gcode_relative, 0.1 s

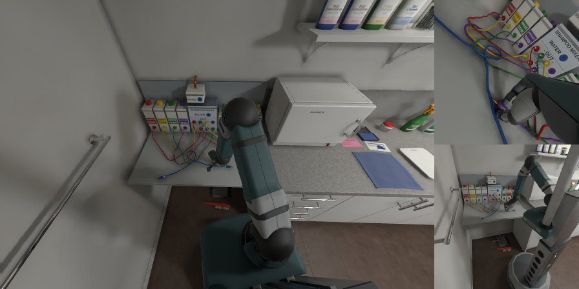R 542 89 866, 6 -9 -99, 96 29 3, 6, tips 14 30 125, 16 60 126, 6 44 75. Base. Head -10 49. Camera 15 160 1660, 64 -11 -76, -17 -99 0

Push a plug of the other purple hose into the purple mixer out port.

G91 G1 X0.0 Y0.0 Z0.0 A0.0 B0.0 C0.0 S0.0
M100 (thumb) 0.0 1.4 -0.2
